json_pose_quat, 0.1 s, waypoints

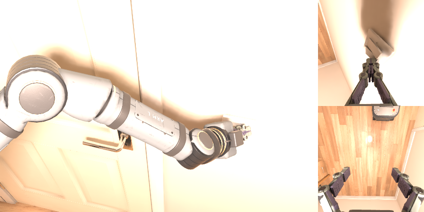R 641 -218 1140, 0 0 -100, 0 100 0, 106. L 614 617 1221, 46 65 -60, -33 76 57, 0. Camera 541 102 2038, -15 55 -82, 97 24 -2
{"right": {"position": [0.641, -0.218, 1.140], "rotation": [0.001, 0.000, -1.000, 0.000], "gripper": 0.106}, "left": {"position": [0.614, 0.617, 1.221], "rotation": [0.287, -0.074, 0.892, 0.341], "gripper": 0.000}}

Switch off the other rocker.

{"right": {"position": [0.642, -0.213, 1.140]}, "left": {"position": [0.601, 0.584, 1.221], "rotation": [0.287, -0.074, 0.891, 0.343]}}
